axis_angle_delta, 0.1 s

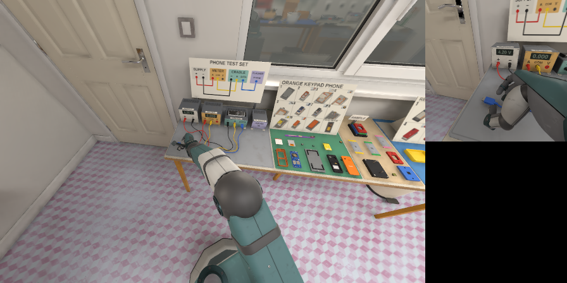R 24 769 36, -49 43 -75, 66 75 0, 18, tips 17 24 107, 17 70 108, 6 44 74. Base. Head 64 52. Camera -27 240 696, 27 55 -79, 90 -44 0

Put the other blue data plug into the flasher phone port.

position: 0.0 1.8 -1.2; rotation: 0.67 0.60 -0.44 1.1; gripper: 1.8; thumb: 0.1 0.0 0.0; middle: 0.0 0.0 0.0
base: 0.0 0.0 0.0
